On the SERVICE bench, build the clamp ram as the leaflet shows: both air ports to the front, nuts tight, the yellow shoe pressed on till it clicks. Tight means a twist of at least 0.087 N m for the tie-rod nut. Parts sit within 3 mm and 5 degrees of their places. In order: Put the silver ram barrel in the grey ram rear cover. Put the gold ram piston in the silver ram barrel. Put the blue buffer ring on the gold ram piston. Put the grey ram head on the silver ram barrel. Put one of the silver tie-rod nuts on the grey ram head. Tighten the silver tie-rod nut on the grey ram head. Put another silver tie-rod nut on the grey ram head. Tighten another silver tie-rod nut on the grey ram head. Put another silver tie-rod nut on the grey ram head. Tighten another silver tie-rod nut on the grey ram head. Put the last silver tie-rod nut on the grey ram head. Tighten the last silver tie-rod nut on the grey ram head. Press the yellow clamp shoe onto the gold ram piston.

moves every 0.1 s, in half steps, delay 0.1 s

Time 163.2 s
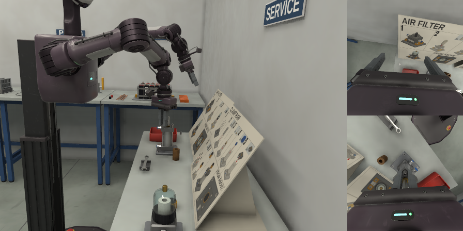C512 R493577551500600500424500565015e466483485 L531544620542591502507499400110e443475663

R496448498e485462504 L464616509494488509460
R495446494500496500500e486470498 L464620509494486512460
R502456476501486494500 L466618508494484515460
R510468454502474489500 L468616507493484520460e530538490
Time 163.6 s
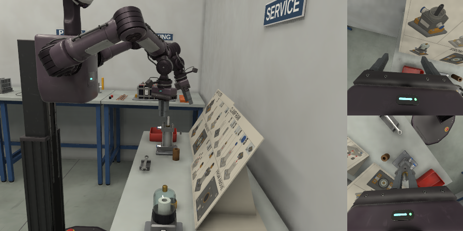C512 R493566549502600500421501561015e462475483 L524571623533595502518496402077e446485666

R517478437501462482500 L469610506495486526460e539536478
R520486427499450476500 L468600504497488532465e546538468
R519490425495442474500 L470590503497490532500e545538463
R517494427489440473500 L475578504496494528500e540548467
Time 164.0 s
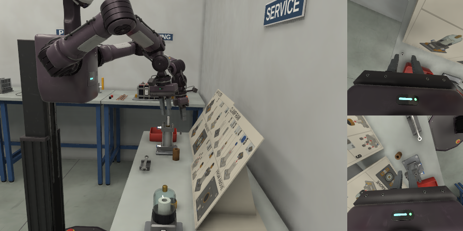C512 R497563534518598503406517528015e453471468 L518595624510600501528498404028e454493660

R515496428485438477500 L482560503496496518500e527550479
R515498431478434481500 L490542503499496508500
R515500431476434485500 L494522502501498504500
R515502431473436488500
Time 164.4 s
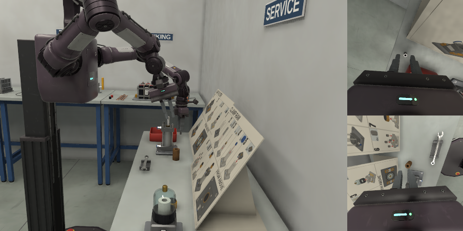C512 R501562518531595501408531477015e445471456 L516605625500600500531500405028e458500657

R512504430472436489500e477520460
R513504432471436492500e479540453
R514506429468438494500e480540457
R514508429468440494500e478538461
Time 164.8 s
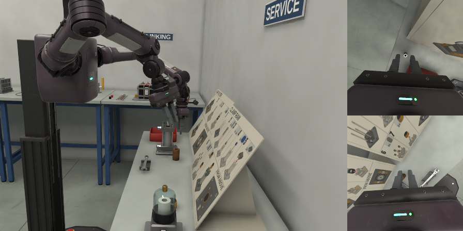C512 R504564503537593497433525430015e438477446 L516605625500600500530500405028e458500657

R513512427469442496500e475536464
R513516427469446496500e474544462
R512520430472452496500
R511524439479462496500e474538472
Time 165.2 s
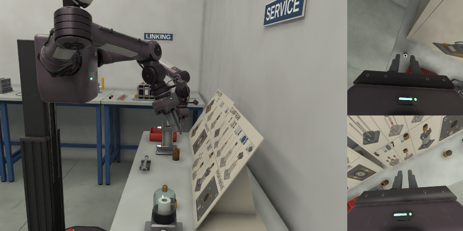C512 R507568487542591493468507406015e431486438 L516605625500600500530500405028e458500657

R507526457485474497500e481536479
R503524478490484497500e496526491
R501512492496492498500
hold
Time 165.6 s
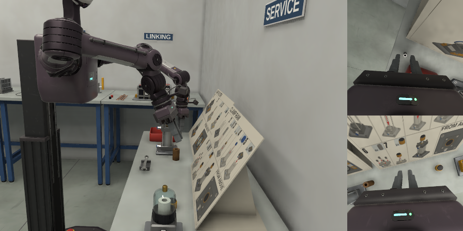C512 R509573480544589492481500402015e428492434 L516605625500600500530501405028e458500657

hold
hold
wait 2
R497498502
R498498504
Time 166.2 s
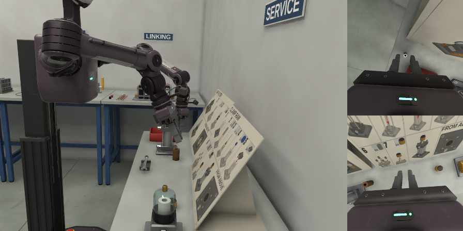C512 R508573480544589492481500402015e428492434 L516605625500600500530501405028e458500657

hold
hold
hold
L500508500499504498500
L501518502499506498500
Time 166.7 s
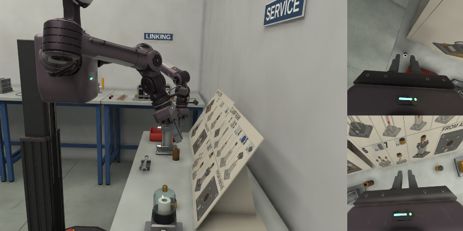C512 R508573481544589492481500402015e428492434 L516605625500600500530500405028e458501657

L500520500
L500516500500502500500
L498508501
L496502501
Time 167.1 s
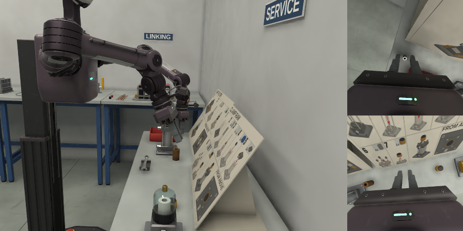C512 R509573481544589492481500402015e428492434 L516609625500600500527500404028e459503656

hold
L498498501500500500472
hold
hold
